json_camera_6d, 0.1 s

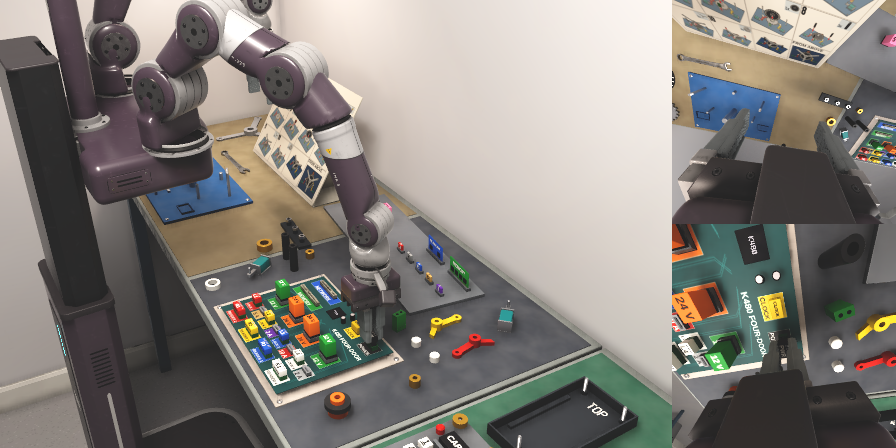R 64 196 1308, 3 87 49, 89 -24 38, 13. L -177 -318 1751, 3 88 48, 51 40 -76, 94. Base. Camera 846, -3 -88 -48
{"right": {"position": [0.064, 0.196, 1.308], "rotation": [-0.446, -0.423, 0.789, 0.895, -0.243, 0.375], "gripper": 0.013}, "left": {"position": [-0.177, -0.318, 1.751], "rotation": [0.862, -0.265, 0.433, 0.506, 0.402, -0.763], "gripper": 0.094}, "base": [0.000, 0.000, 0.000]}

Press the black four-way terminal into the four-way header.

{"right": {"position": [0.064, 0.200, 1.310], "rotation": [-0.445, -0.423, 0.789, 0.895, -0.243, 0.375], "gripper": 0.000}, "left": {"position": [-0.176, -0.318, 1.751], "rotation": [0.862, -0.265, 0.433, 0.506, 0.401, -0.763], "gripper": 0.094}, "base": [0.000, 0.000, 0.000]}
